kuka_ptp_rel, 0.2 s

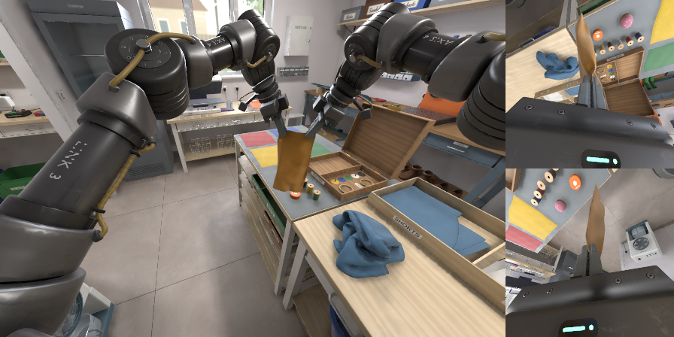R joints 122 1 -112 43 -70 47 51, 680 -41 1231, 17 41 -90, -98 -1 -19, 2. L joints 122 2 -113 45 -69 47 53, 681 45 1231, 18 -41 -90, 98 0 19, 2. Torso joints 737. Base. Camera 136 22 1450, 80 19 -57, 23 -97 0

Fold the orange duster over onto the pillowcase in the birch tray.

R: PTP_REL {A1 0.07, A2 0.18, A3 0.33, A4 0.38, A5 -0.12, A6 -0.33, A7 0.11}
R: GRIP(0.6)
L: PTP_REL {A1 0.04, A2 0.23, A3 0.39, A4 0.44, A5 -0.10, A6 -0.38, A7 0.14}
L: GRIP(0.8)
SET_base({forward 0.2, left 0.0, turn_left -4.42})
